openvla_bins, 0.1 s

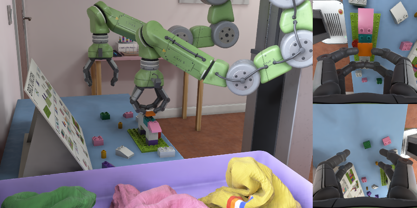R -211 -86 1337, -2 96 29, 99 -2 13, 69, tips 19 -43 147, 18 43 146, -18 43 146, -18 -42 146. L -28 27 1154, -4 95 32, -95 6 -31, 25, tips 18 20 131, 18 -21 131, -18 -6 130, -18 6 130. Base. Camera 460, 3 -96 -29

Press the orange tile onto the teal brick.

128 128 128 128 128 128 141 128 128 128 128 128 128 128 128 128 128 128 128 128 128 128 128 128 128 20 128 128 128 128 128 128 128 128 128 128 128 128 128 128 128
